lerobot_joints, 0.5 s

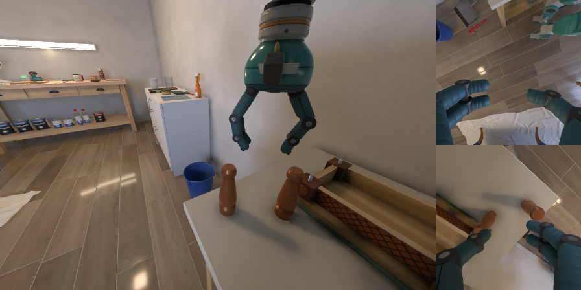R joints 81 43 -62 103 84 -97 4, 429 -84 950, -1 -1 -100, 34 94 -1, 52, tips 0 -35 146, 12 34 146, -12 34 147. L joints 91 89 -59 119 -69 99 -125, 362 302 1104, 0 0 -100, -100 -4 0, 48, tips 0 33 130, 12 -32 131, -12 -32 130. Torso joints 484. Base. Head 0 28. Camera 199 0 1068, 88 0 -47, 0 -100 0
{"right_j1.pos": 81.2, "right_j2.pos": 43.0, "right_j3.pos": -62.3, "right_j4.pos": 102.8, "right_j5.pos": 84.2, "right_j6.pos": -97.1, "right_j7.pos": 4.4, "right_grip.pos": 41, "right_thumb_x.pos": 0.0, "right_thumb_y.pos": -35.0, "right_thumb_z.pos": 145.7, "right_index_x.pos": 11.5, "right_index_y.pos": 34.2, "right_index_z.pos": 146.5, "right_middle_x.pos": -11.5, "right_middle_y.pos": 34.1, "right_middle_z.pos": 146.6, "left_j1.pos": 90.7, "left_j2.pos": 89.5, "left_j3.pos": -59.3, "left_j4.pos": 118.5, "left_j5.pos": -69.1, "left_j6.pos": 98.9, "left_j7.pos": -124.7, "left_grip.pos": 38, "left_thumb_x.pos": 0.0, "left_thumb_y.pos": 33.1, "left_thumb_z.pos": 129.8, "left_index_x.pos": 11.5, "left_index_y.pos": -32.4, "left_index_z.pos": 131.1, "left_middle_x.pos": -11.5, "left_middle_y.pos": -32.1, "left_middle_z.pos": 130.4, "t1.pos": 483.7, "forward.pos": 0.0, "left.pos": 0.0, "turn_left.pos": 0.0, "pan.pos": 0.0, "tilt.pos": 28.0}

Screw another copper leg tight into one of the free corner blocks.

{"right_j1.pos": 82.6, "right_j2.pos": 33.3, "right_j3.pos": -66.3, "right_j4.pos": 94.0, "right_j5.pos": 80.5, "right_j6.pos": -93.9, "right_j7.pos": -19.2, "right_grip.pos": 41, "right_thumb_x.pos": 0.0, "right_thumb_y.pos": -35.0, "right_thumb_z.pos": 145.8, "right_index_x.pos": 11.5, "right_index_y.pos": 34.7, "right_index_z.pos": 146.5, "right_middle_x.pos": -11.5, "right_middle_y.pos": 34.2, "right_middle_z.pos": 146.5, "left_j1.pos": 90.7, "left_j2.pos": 89.5, "left_j3.pos": -59.3, "left_j4.pos": 118.5, "left_j5.pos": -69.0, "left_j6.pos": 98.8, "left_j7.pos": -124.8, "left_grip.pos": 38, "left_thumb_x.pos": 0.0, "left_thumb_y.pos": 33.3, "left_thumb_z.pos": 129.7, "left_index_x.pos": 11.5, "left_index_y.pos": -32.6, "left_index_z.pos": 131.1, "left_middle_x.pos": -11.5, "left_middle_y.pos": -32.6, "left_middle_z.pos": 131.2, "t1.pos": 483.7, "forward.pos": 0.1, "left.pos": 0.0, "turn_left.pos": 0.0, "pan.pos": 0.1, "tilt.pos": 28.0}
